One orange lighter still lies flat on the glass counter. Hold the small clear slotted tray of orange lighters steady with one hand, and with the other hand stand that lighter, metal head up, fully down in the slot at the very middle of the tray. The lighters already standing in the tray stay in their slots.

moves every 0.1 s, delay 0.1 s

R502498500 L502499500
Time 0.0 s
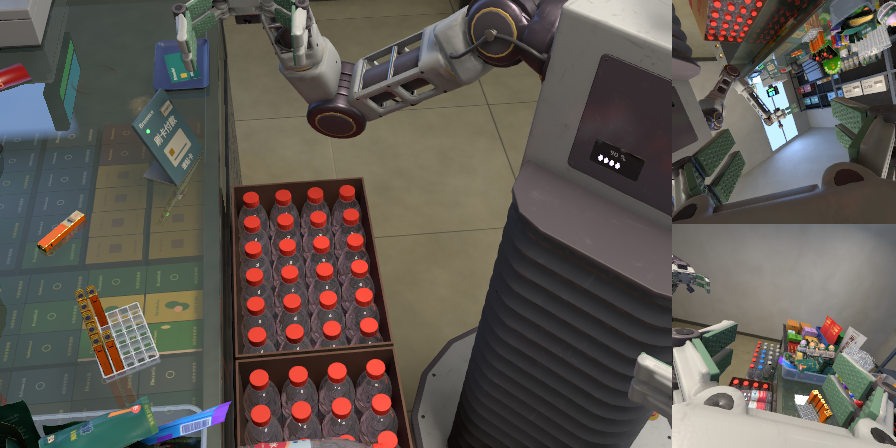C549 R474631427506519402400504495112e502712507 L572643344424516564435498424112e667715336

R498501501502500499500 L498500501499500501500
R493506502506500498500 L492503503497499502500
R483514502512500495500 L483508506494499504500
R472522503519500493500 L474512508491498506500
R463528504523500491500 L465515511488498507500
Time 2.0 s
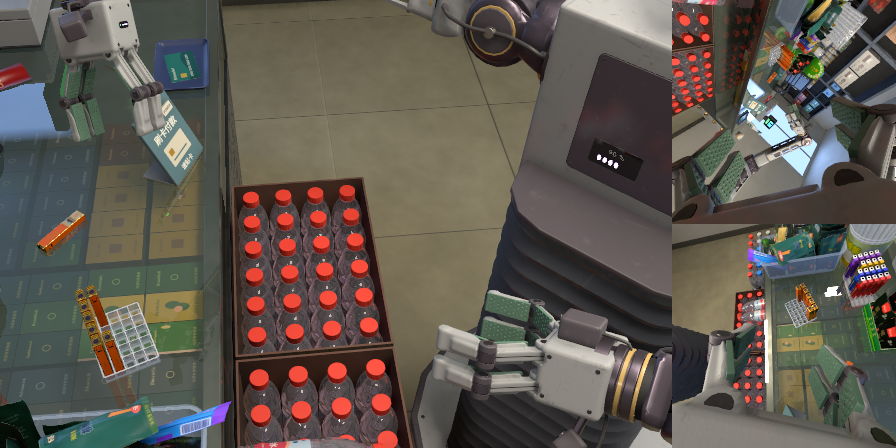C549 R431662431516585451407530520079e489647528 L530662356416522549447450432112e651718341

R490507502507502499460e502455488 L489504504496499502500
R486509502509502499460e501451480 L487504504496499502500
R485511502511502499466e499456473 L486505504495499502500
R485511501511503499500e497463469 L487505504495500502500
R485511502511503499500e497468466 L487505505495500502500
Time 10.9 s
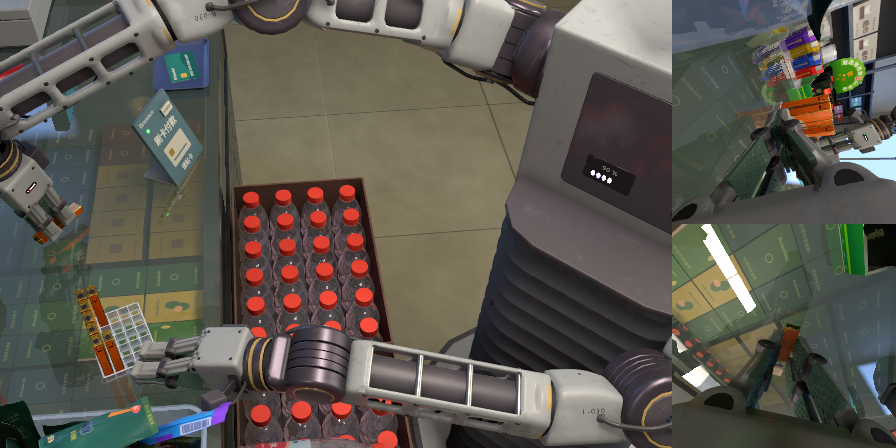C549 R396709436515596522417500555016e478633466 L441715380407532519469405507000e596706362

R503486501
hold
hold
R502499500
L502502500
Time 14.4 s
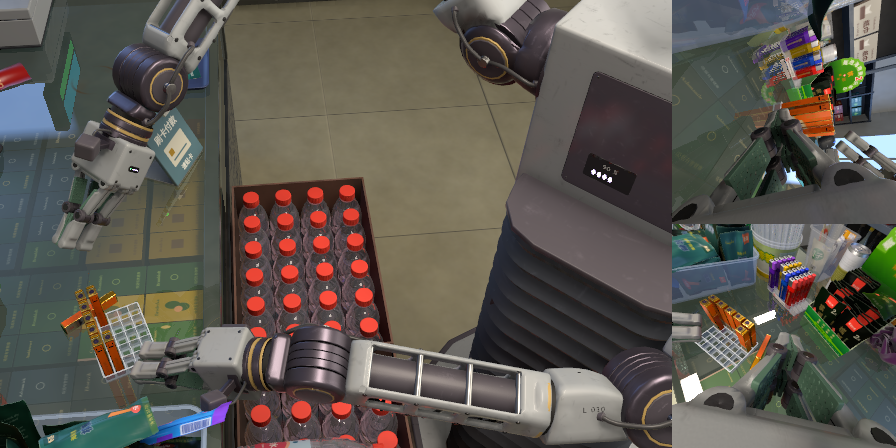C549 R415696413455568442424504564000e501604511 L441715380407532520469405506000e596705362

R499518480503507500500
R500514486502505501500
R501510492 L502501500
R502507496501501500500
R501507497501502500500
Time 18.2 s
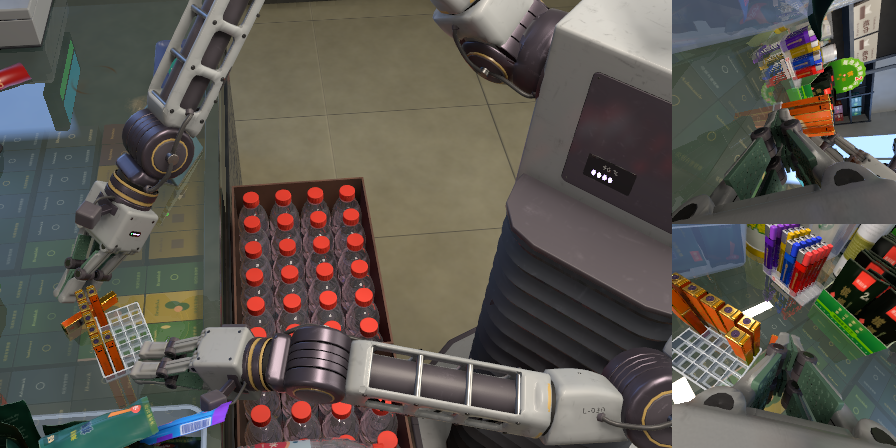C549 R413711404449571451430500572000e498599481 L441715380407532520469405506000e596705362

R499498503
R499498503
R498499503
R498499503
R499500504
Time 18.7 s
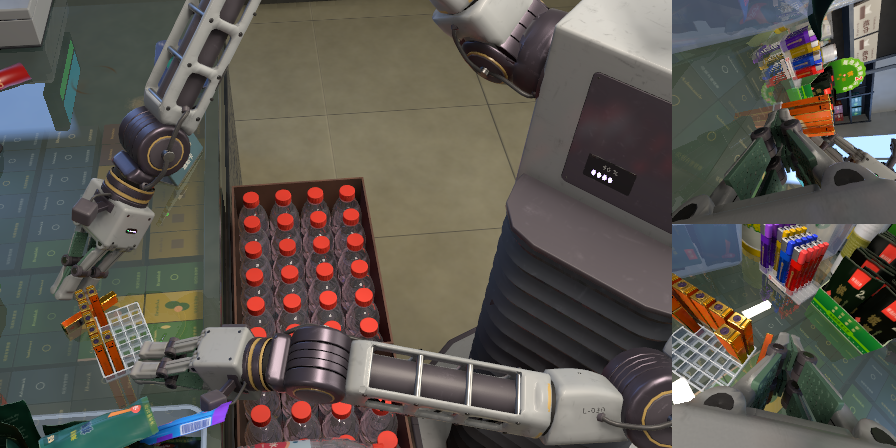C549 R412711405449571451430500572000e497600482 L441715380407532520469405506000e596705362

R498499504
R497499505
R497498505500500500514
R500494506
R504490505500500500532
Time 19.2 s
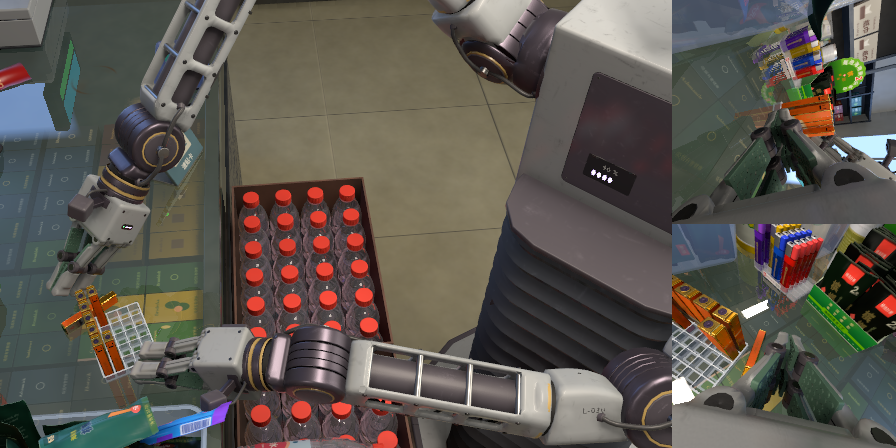C549 R410711407449571451430500572001e496601485 L441715380407532520469405506000e596705362

R512492500
R516496494
R512499494
hold
hold
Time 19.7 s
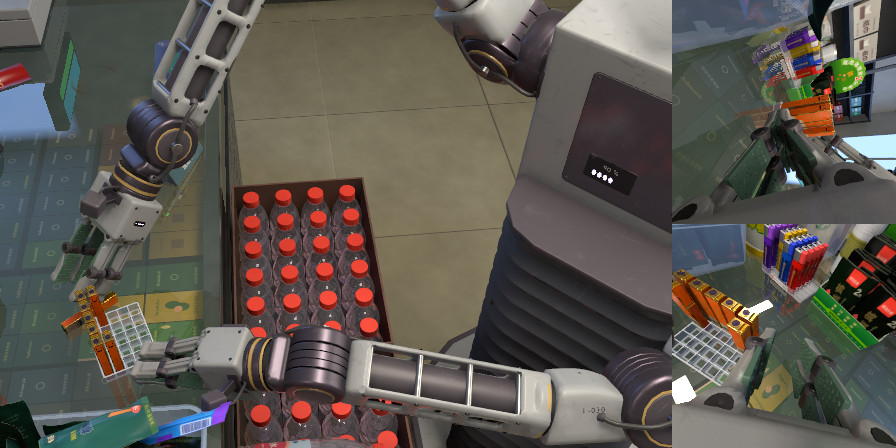C549 R415709407449571451430500572033e499598484 L441715380407532520469405506000e596705362

L502502500
hold
R498498500499500501500 L502501500
R496498499498500503500
R495498499498500503500
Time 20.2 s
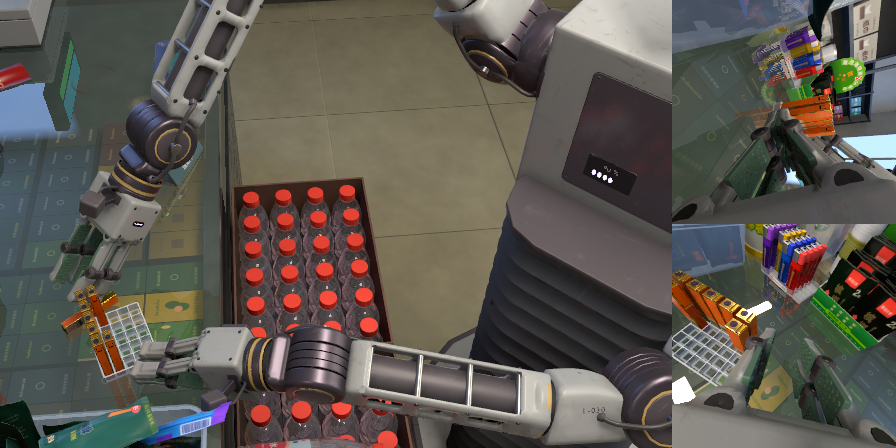C549 R414709407449570450431500572033e498598484 L441715380407532520469405506000e596705362

R495498499498500502500 L502502500
hold
R501498500499500501500 L502501500
hold
hold
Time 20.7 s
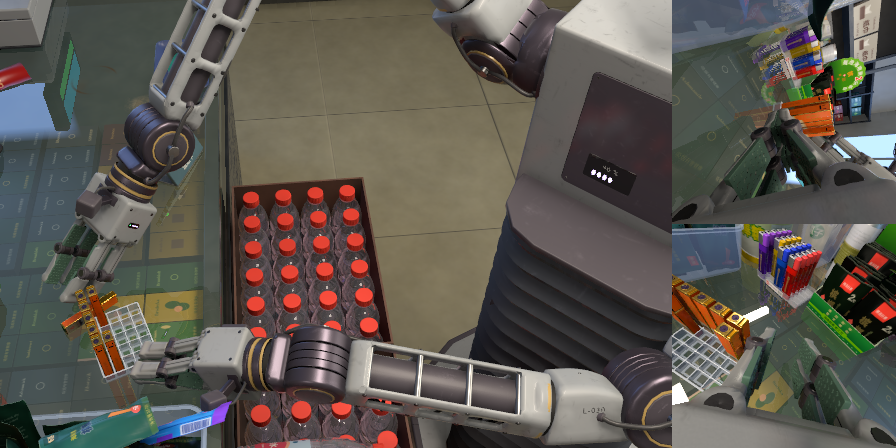C549 R412709406447567448430500572033e497600486 L441715380407532520469405506000e596705362

hold
R501500500
R500501500
R501502500
hold
R502501501
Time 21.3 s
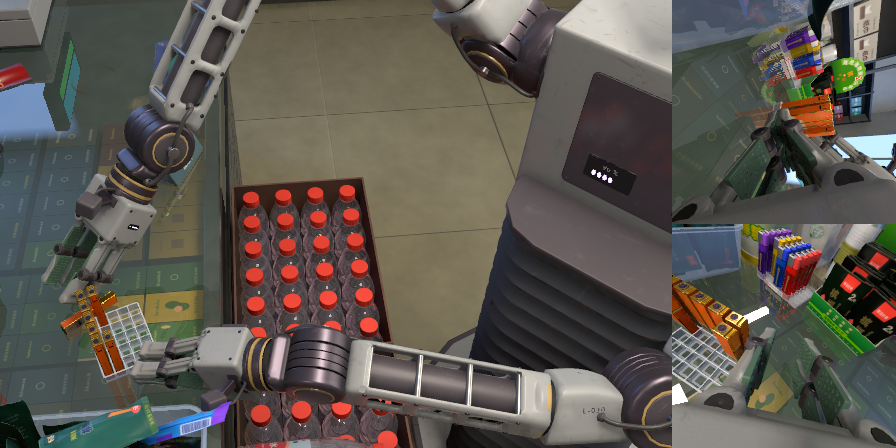C549 R411710406446567448430500572033e496600486 L441715380407532520469405506000e596705362

hold
R501501502
R500500502
R500500503
R499500503
R499500503
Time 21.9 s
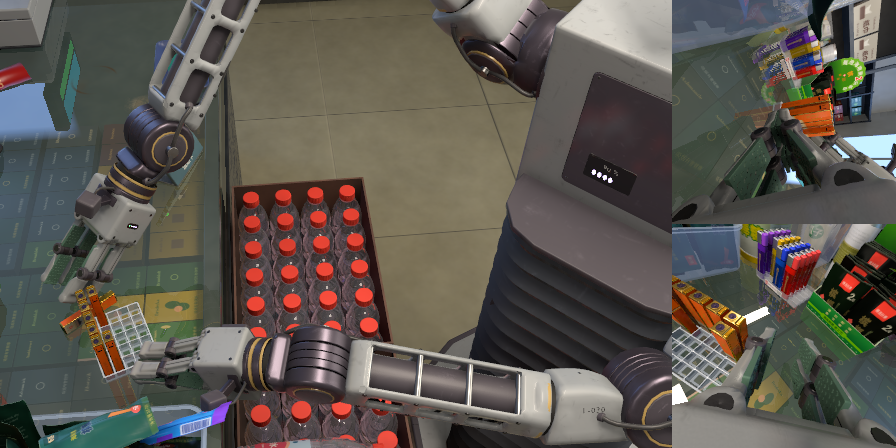C549 R411710407446567448430500572033e496601486 L441715380407532520469405506000e596705362

R499500503
R499500503
R499500503
R499498502
R499498503
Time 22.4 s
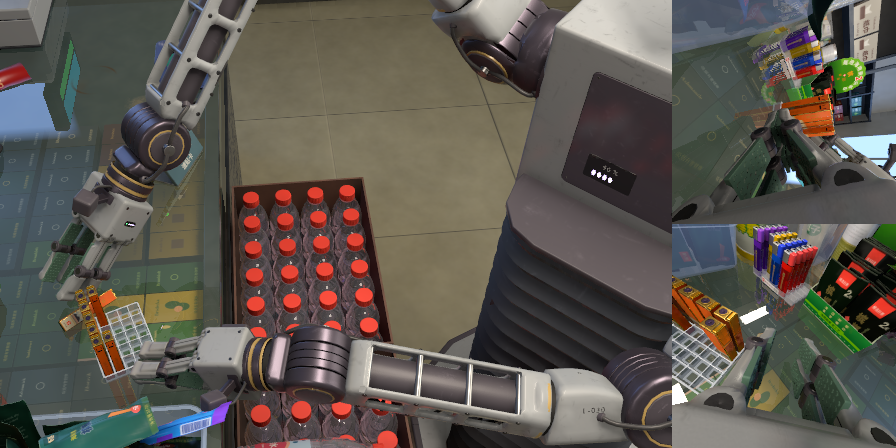C549 R410710408447567448430500572033e495602488 L441715380407532520469405506000e596705362

R499499503
R499500503
R498501504
R497501505
R498500504
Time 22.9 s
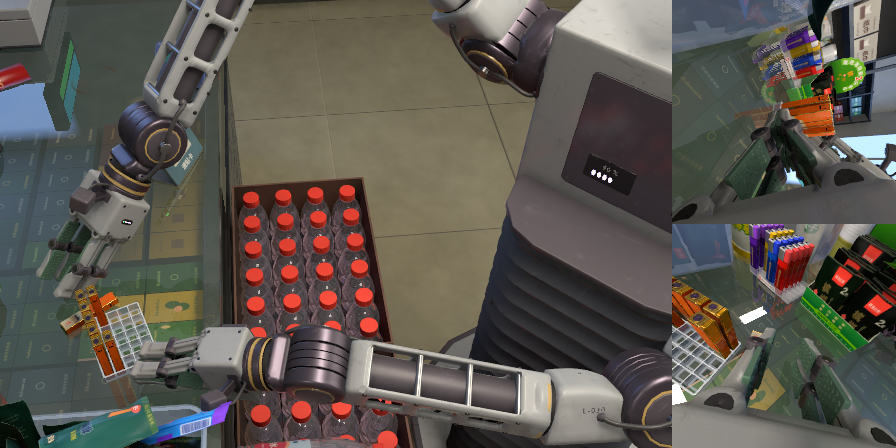C549 R408711410447567448430500572033e495603489 L441715380407532520469405506000e596705362

R498499503
hold
hold
hold
R503495499500500500489
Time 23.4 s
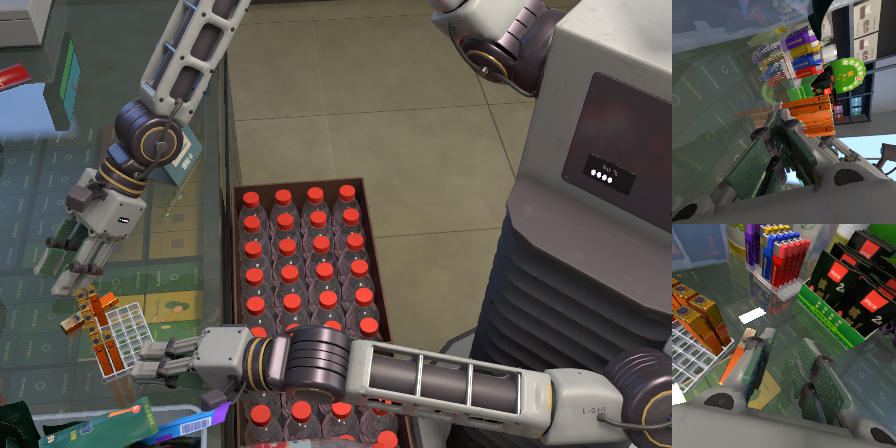C549 R407712411447567448430500572033e494604491 L441715380407532520469405506000e596705362

R504492498499501499486
R507492494496501496500
R511495490493501492493
R514499487490502489500
R514500487490502489500
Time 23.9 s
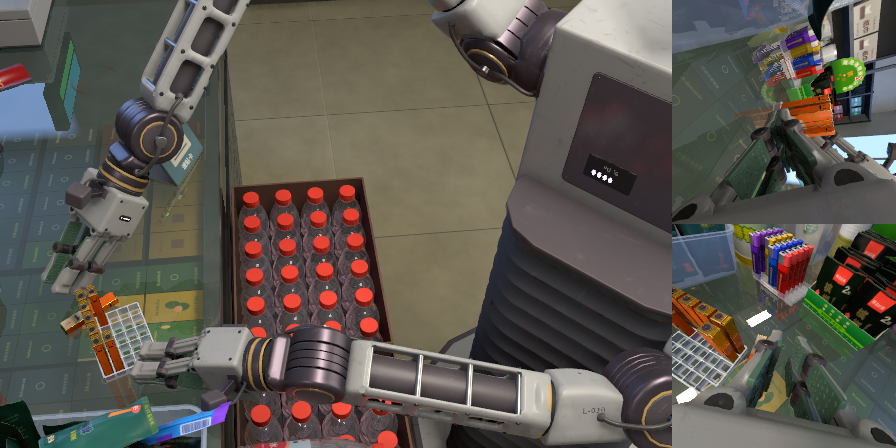C549 R410710408451567444432511573016e494605494 L441715380407532520469405506000e596705362

R511501490493501492500
R507501494496501496500
R504500497
hold
hold
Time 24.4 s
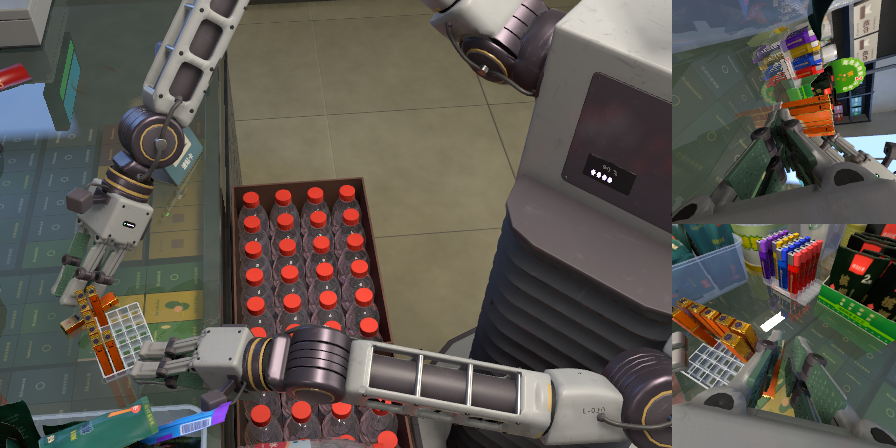C549 R414711404456566439436524573016e491610499 L441715380407532520469405506000e596705362

hold
R501499500
R501501500
R501502500
R501501501
R502501501
hold
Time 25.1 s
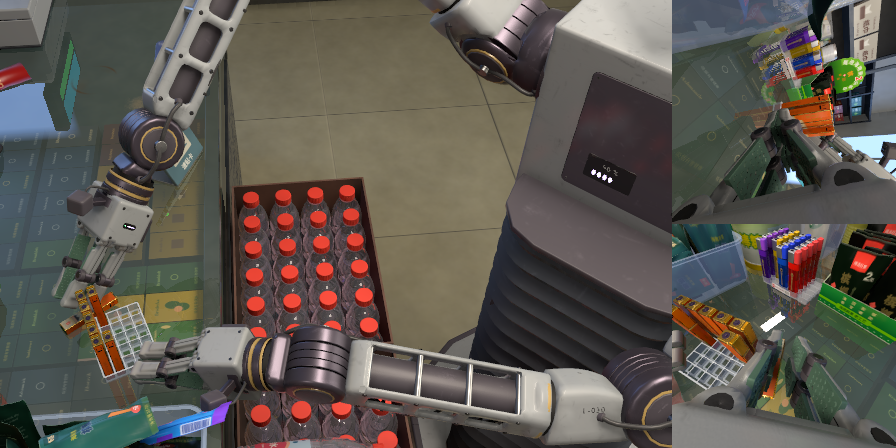C549 R414712404456566439436524573016e491611499 L441715380407532520469405506000e596705362

R501500501
R500500502
R499500504
R497500505
R496500506
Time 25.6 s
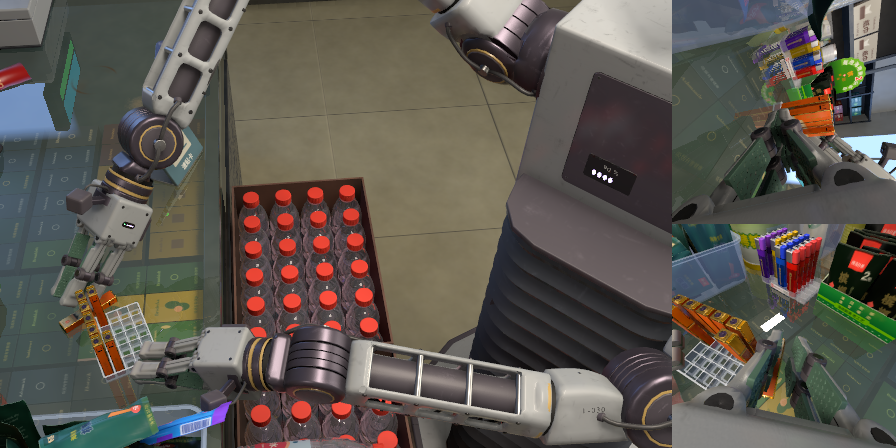C549 R413712405456566439436524572016e491611500 L441715380407532520469405506000e596705362

R495500507
R495500508
R495500508
R496500508
R496500507
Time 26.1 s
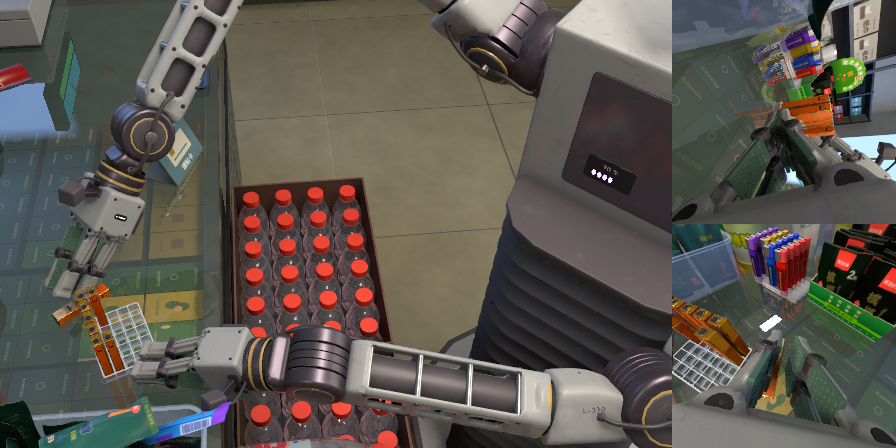C549 R410712408457566439436525572016e490613503 L441715380407532520469405506000e596705362

R496500506
R497500506
R499500504
R500500502
hold
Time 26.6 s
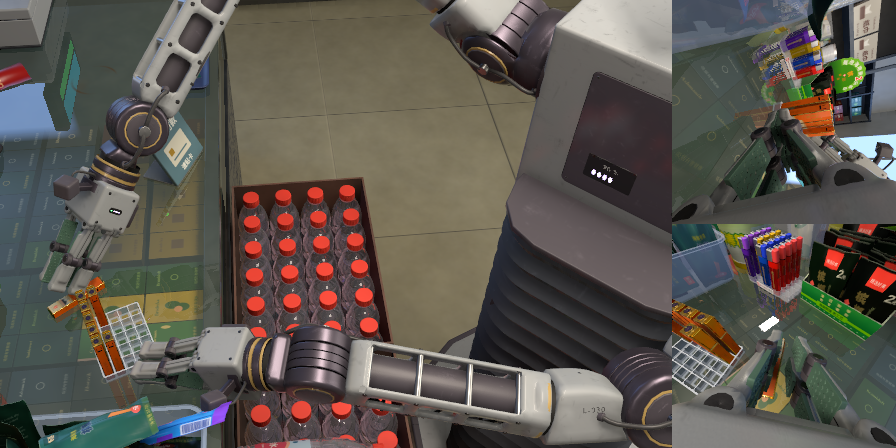C549 R408712410456566439436524572016e490615506 L441715380407532520469405506000e596705362

hold
R502497501503500502512
R503494501506499504518
R507493499509499507500
R511494498511499508500
R512497498511499507500
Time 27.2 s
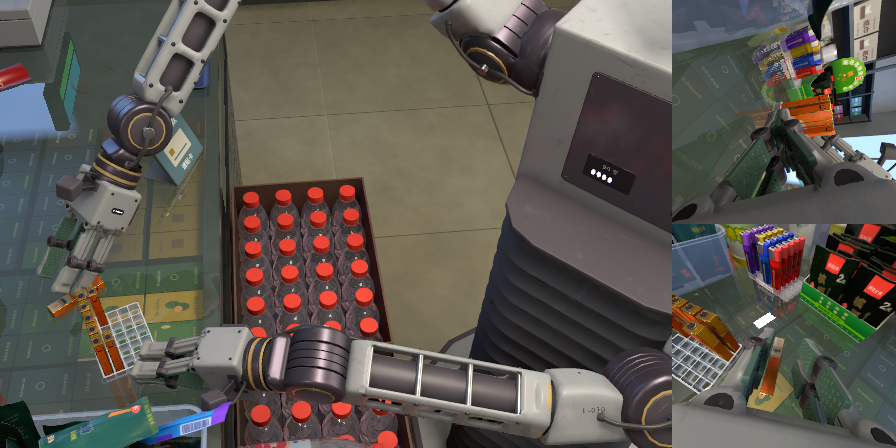C549 R409711411453568444434515573034e492608499 L441715380407532520469405506000e596705362

R511500498509500506500
R507503499506500504500
R503504500 L502502500
R501503501
hold
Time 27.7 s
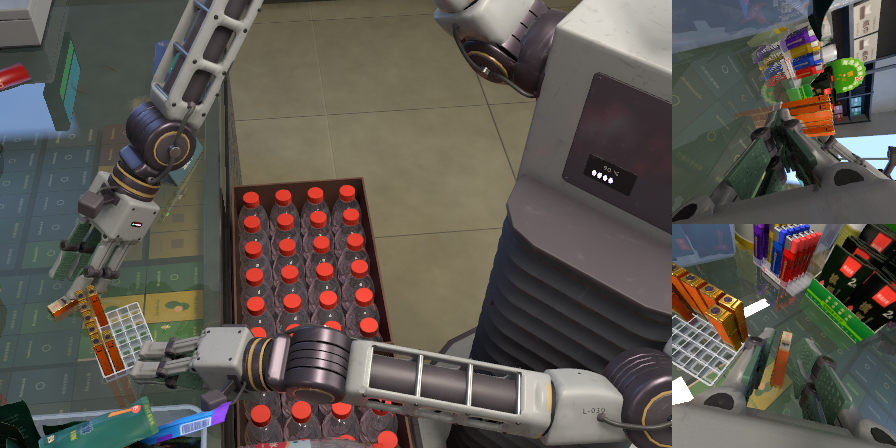C549 R412712410448571453432499574034e498599483 L441715380407532520469405506000e596705362

hold
L502501500
hold
R501499500500501500500
R501501501500502500500
R501502501499502500500 L502502500
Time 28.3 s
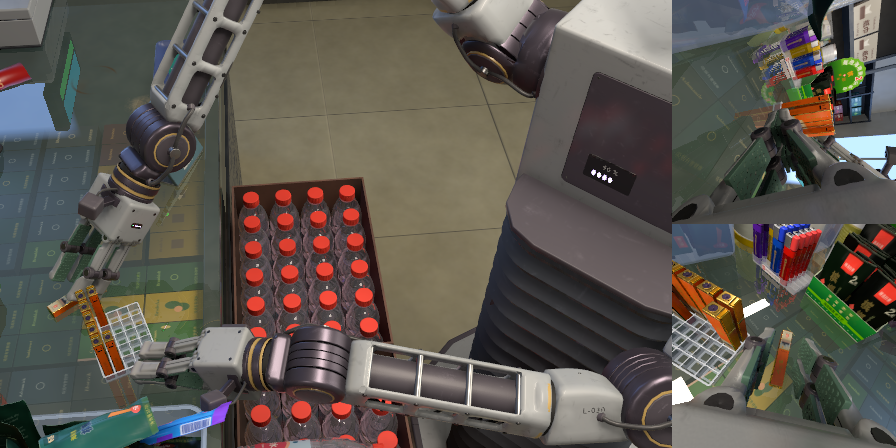C549 R412713410447571453433499574034e498599482 L441715380407532520469405506000e596705362

R502503500499502500500
R501503500 L502501500
R501498500
hold
hold
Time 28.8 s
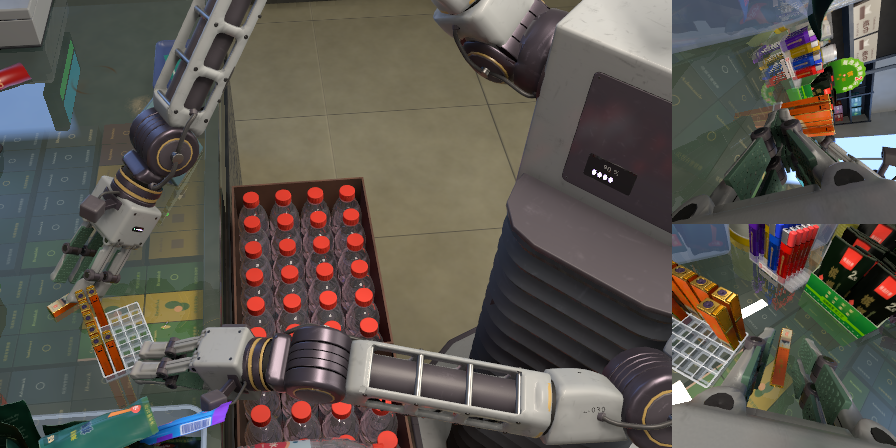C549 R412714410446570454435500576034e497599481 L441715380407532520469405506000e596705362

hold
hold
hold
R502498500500500500466
hold
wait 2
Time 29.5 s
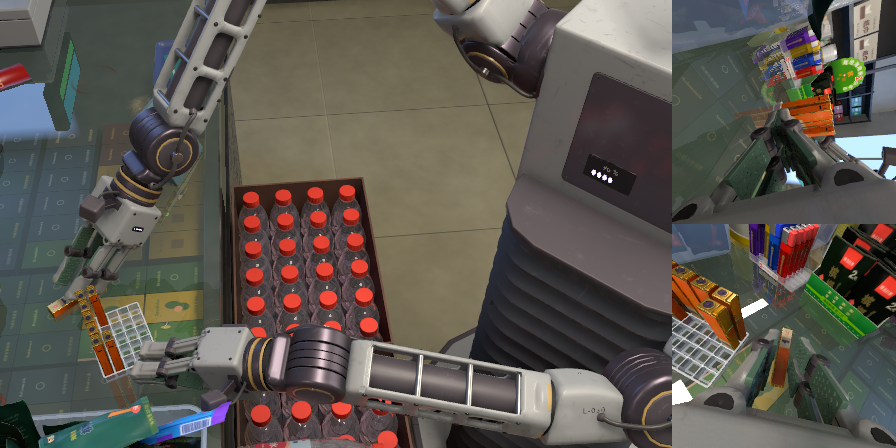C549 R412714410446571454435500576023e498599481 L441715380407532520469405506000e596705362

hold
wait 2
Re496504501
hold
Re496505503
R501498500
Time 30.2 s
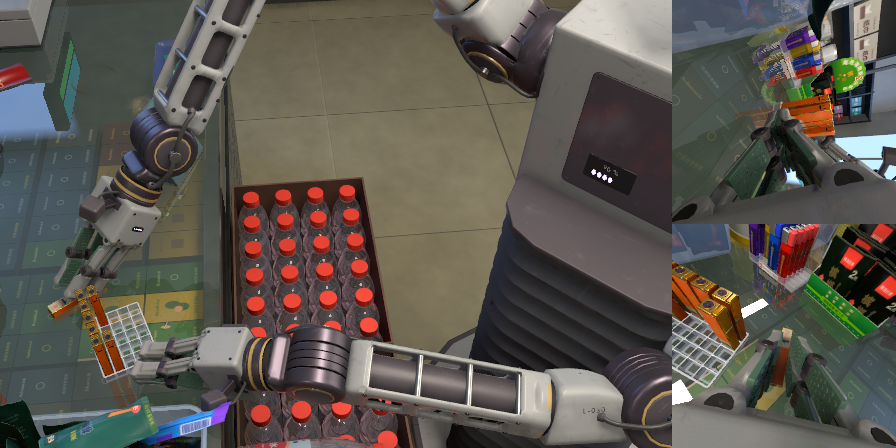C549 R412714410446571454435500576016e497599481 L441715380407532520469405506000e596705362

Re496505502
hold
Re496504502
Re496505503
hold
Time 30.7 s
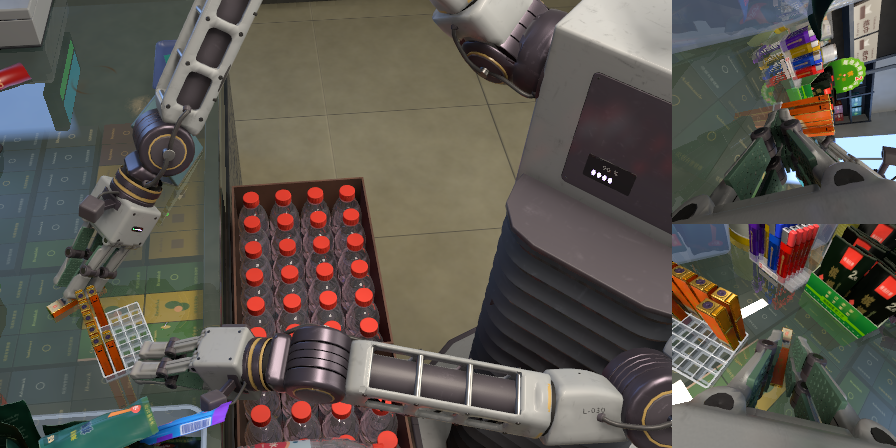C549 R412714410446571454435500576016e497600483 L441715380407532520469405506000e596705362

Re496504501
Re496504502
Re496505502
hold
Re496504501
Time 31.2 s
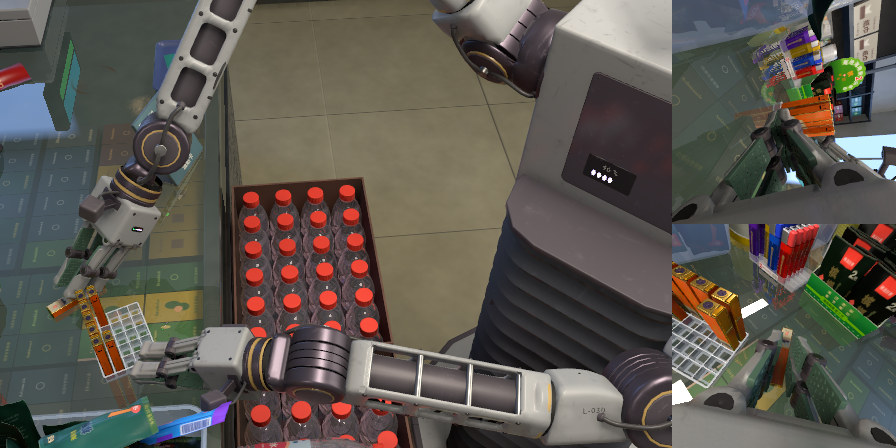C549 R412714410446571454435500576016e496601486 L441715380407532520469405506000e596705362

Re496504502
R501498501500501500500e496505502
Re496505502 L502502500
R501498500500500500500
Re496504501 L502501500
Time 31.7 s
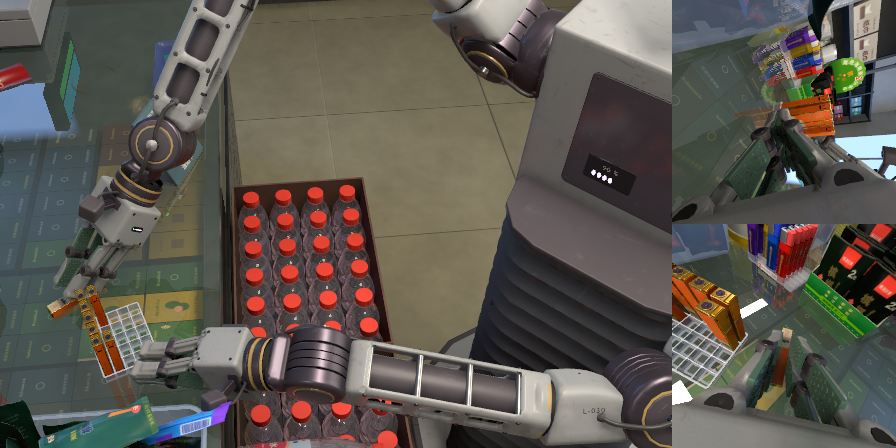C549 R412714410446571454435500576016e495602488 L441715380407532520469405506000e596705362

hold
Re496505503
hold
Re497505502
L502502500
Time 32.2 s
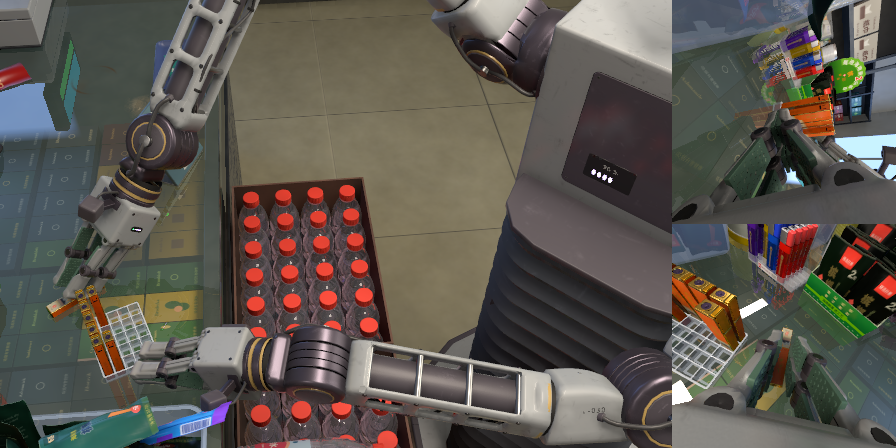C549 R412714410446571454435500576016e494603490 L441715380407532520469405506000e596705362

Re496506504
L502501500
Re495506504
Re495507506
Re495508506
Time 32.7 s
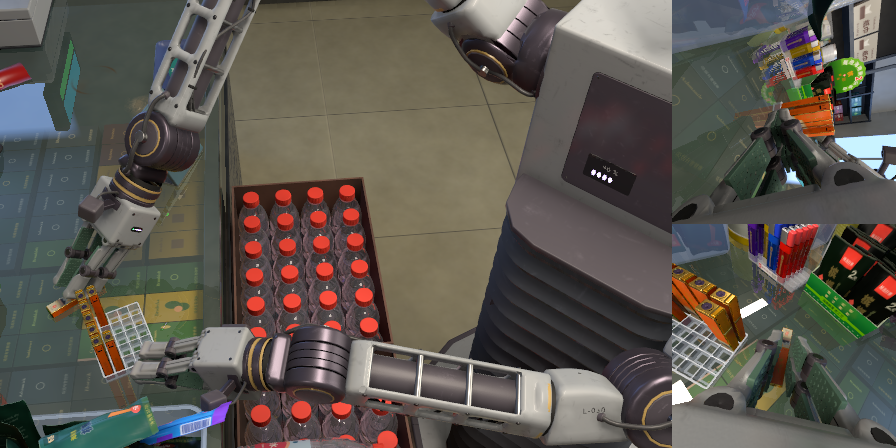C549 R412714410446571454435500576016e493605493 L441715380407532520469405506000e596705362

R502498501e496508505
Re496508506
Re495509506
Re494510507
Re494512509
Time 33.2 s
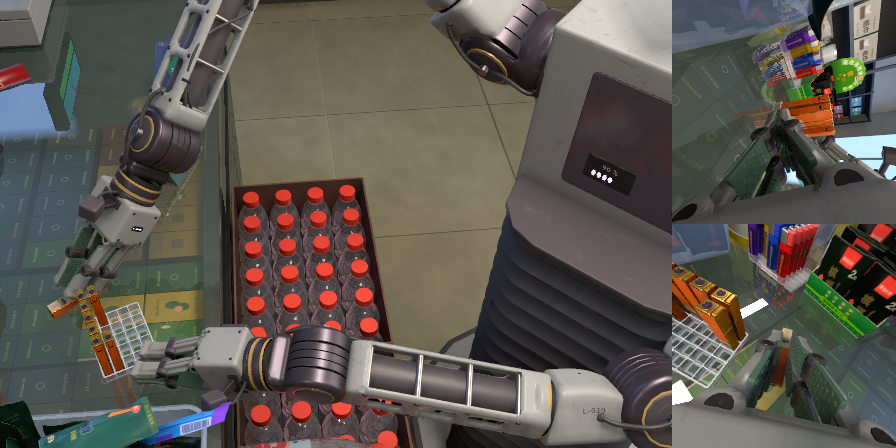C549 R412714410446571454435500576016e492609499 L441715380407532520469405506000e596705362

R501498500e494513510
Re494515511
Re494516512
Re495517513
Re495519513
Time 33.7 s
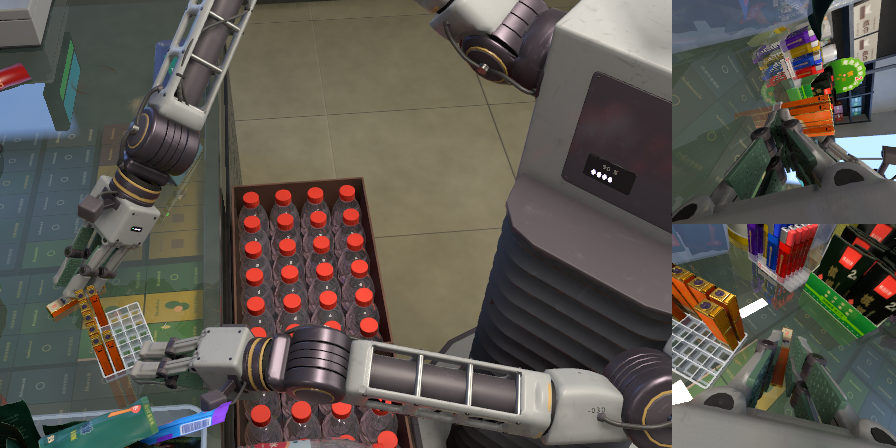C549 R412714410446571454435500576016e490616506 L441715380407532520469405506000e596705362

R501498501e494522513
Re494522513
Re495523513
Re496523512
R502494501e498514507
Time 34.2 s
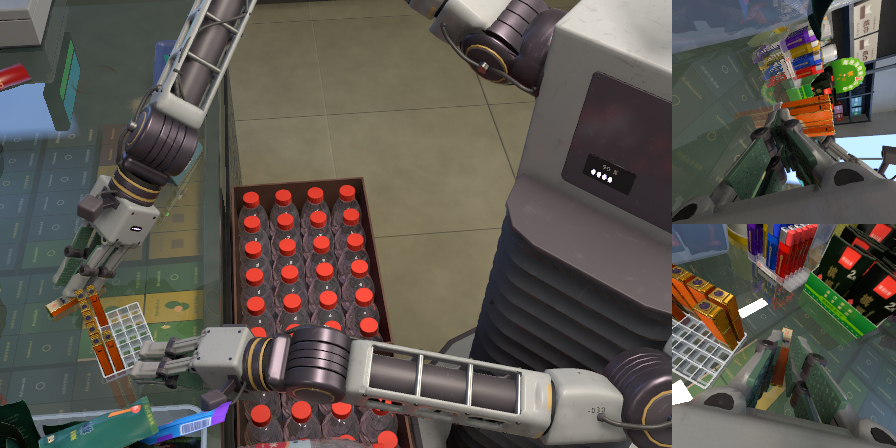C549 R412714410447571454435500576016e488627515 L441715380407532520469405506000e596705362

R502487501e500501502
R502475500
R502467500
R502474501
R501488501 L502502500
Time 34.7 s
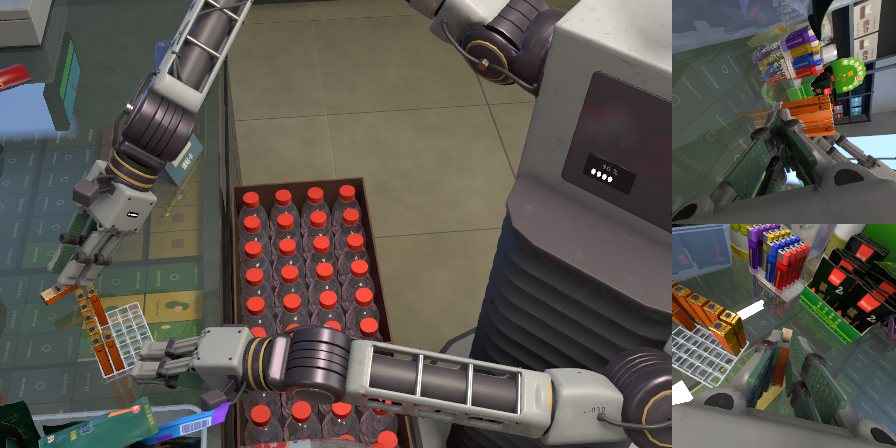C549 R412705410446571454435500576016e490626518 L441715380407532520469405506000e596705362

hold
R501499500
R502498500
R503497501498503499500
R504496502495507496500 L502501500
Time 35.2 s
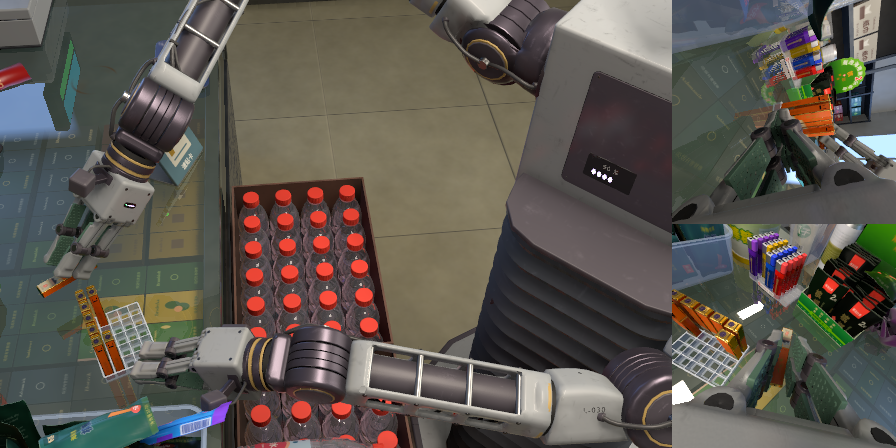C549 R412703410446571454435500576016e491624518 L441715380407532520469405506000e596705362

R506495503490513492500
R508494504485520489500
R511493504481524487500
R512493504479526485500
R513493503479527485500
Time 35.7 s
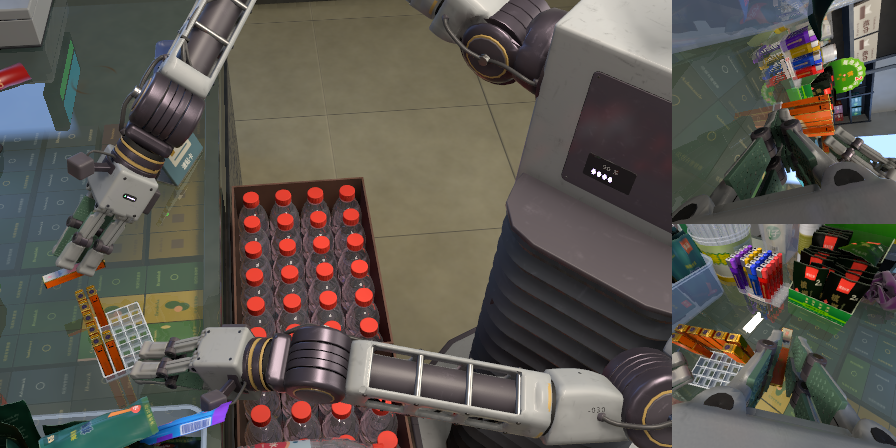C549 R415701411444569454461527588016e491630524 L441715380407532520469405506000e596705362

R513494502479527485500
R513494501478526485500
R514495500478526485500
R515495500478526485500
R514495499478525486500
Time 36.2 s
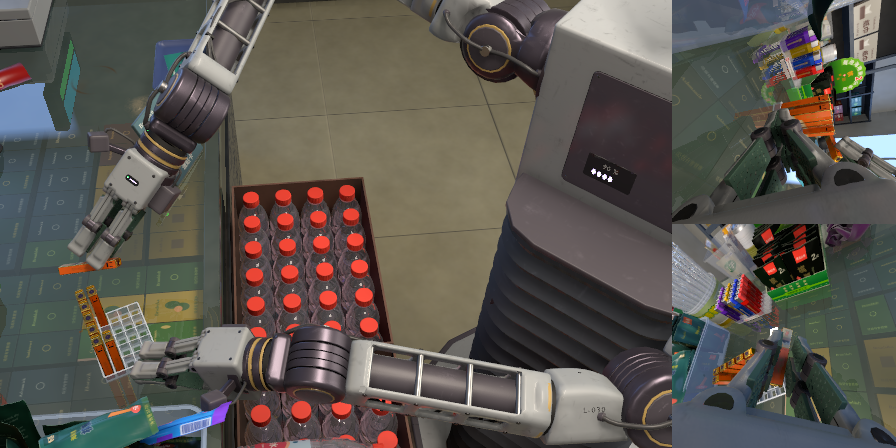C549 R421698412441567455516564575016e492638530 L441715380407532520469405506000e596705362

R514495498478525486500
R515497498478525485500
R514497498477525485500
R514497497476524486500
R514497496476524486500
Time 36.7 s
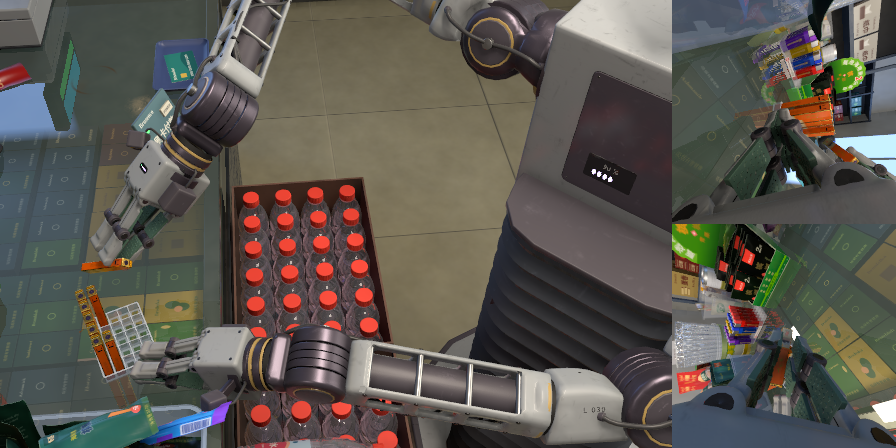C549 R428697411438565456557575532016e493643532 L441715380407532520469405506000e596705362

R513497495477524485500
R513498494476524485500
R512499494475525485500
R512499494475525486500
R511500493474525485500
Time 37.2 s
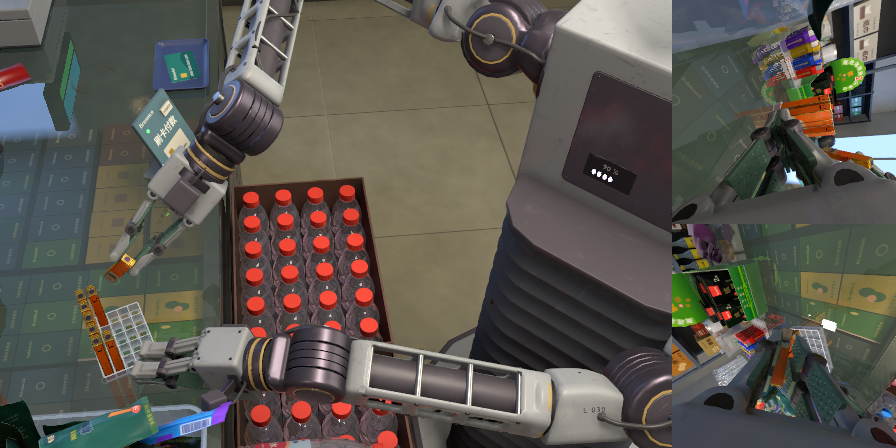C549 R434697409436563457576557470016e491649531 L441715380407532520469405506000e596705362

R509501492474524485500
R508502490473525485500
R507503487474524486500
R503506483479519489500
R498509480485513493500
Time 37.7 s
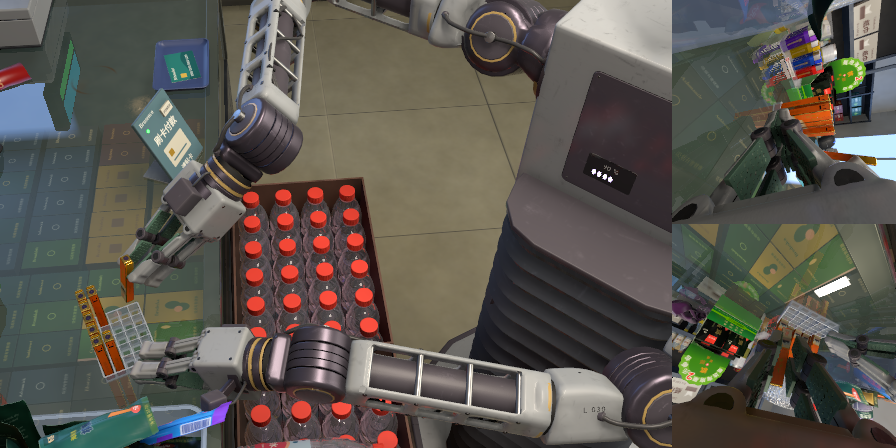C549 R439698404433560458559510420016e488660527 L441715380407532520469405506000e596705362

R495511480491507496500
R494509483496503498500
R495505489
R498501495
R500499499
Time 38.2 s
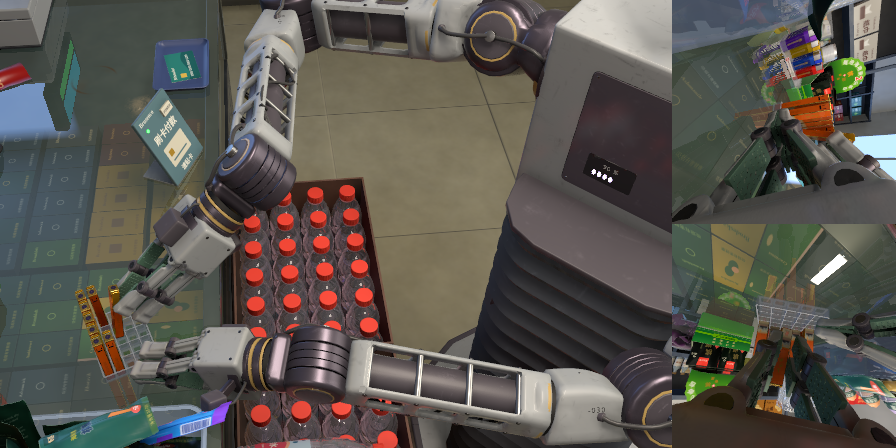C549 R436704394431559458544488411016e484677518 L441715380407532520469405506000e596705362

hold
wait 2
R503499500
R504500500501500500500
R504501500
R502502500501499500500
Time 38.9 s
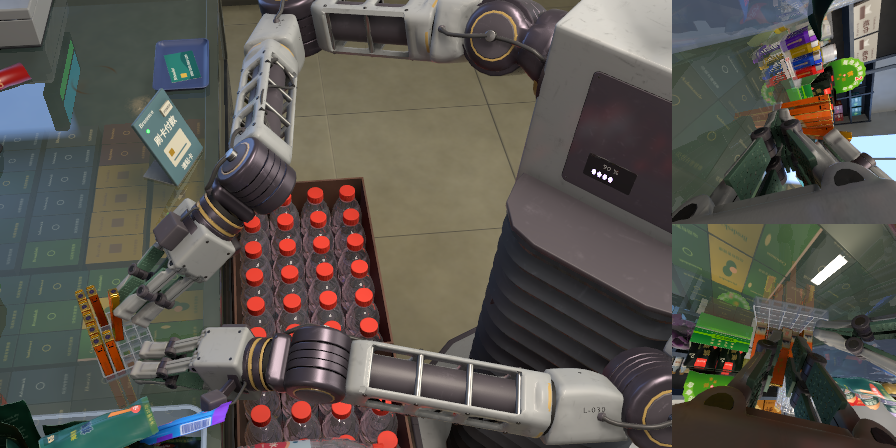C549 R436704393431560458544488411016e484678517 L441715380407532520469405506000e596705362

R502503500
R501503501501499499500
R502503500
R501502500
R501498500
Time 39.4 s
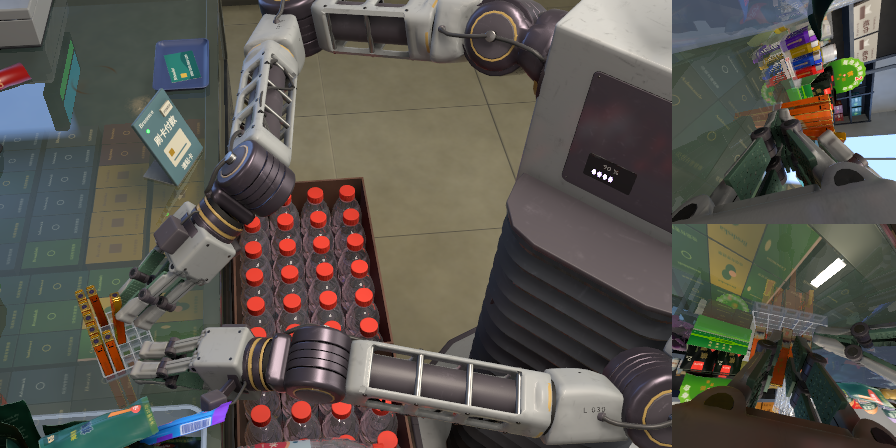C549 R436706393432560458545489412016e484678518 L441715380407532520469405506000e596705362

R501498500
hold
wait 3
R502499501
R503499503499500501500
R503499504
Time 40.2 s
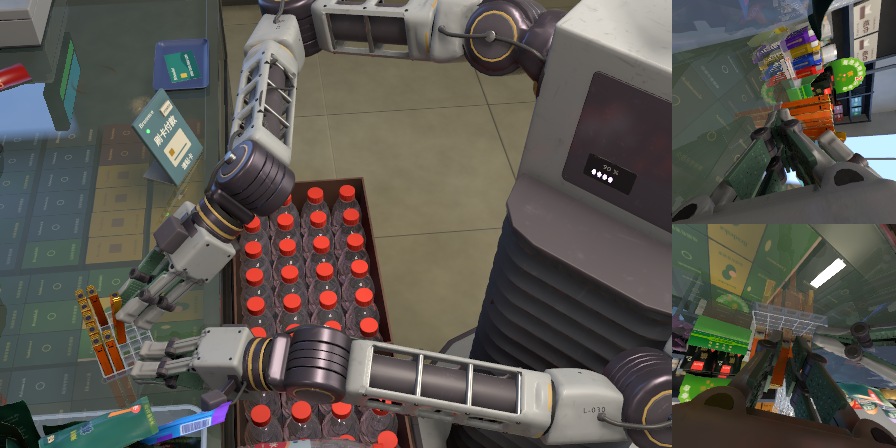C549 R436706393433561458545489412016e484678518 L441715380407532520469405506000e596705362

R503499504500500501500
R502499502
R501500501
R501500500502500499500
R500499498505500498500
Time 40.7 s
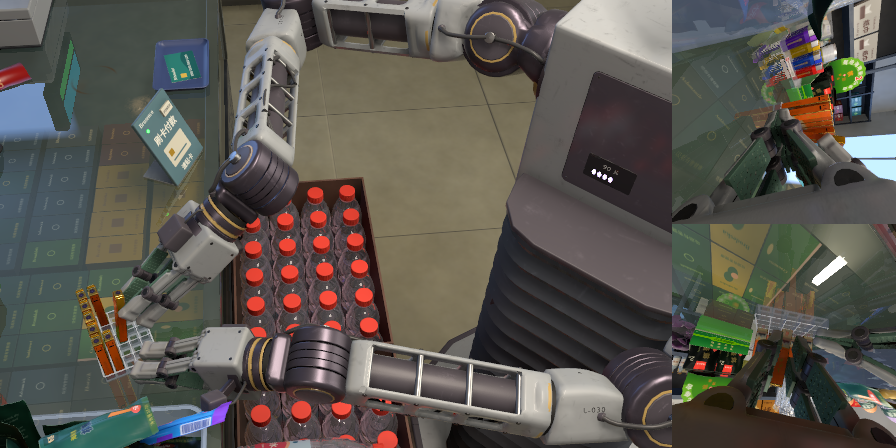C549 R437707394432559457546489412016e485676519 L441715380407532520469405506000e596705362

R499500497507501497500
R499500496508501496500
R499500496507500496500
R500500496507500497500
R500500497506500498500
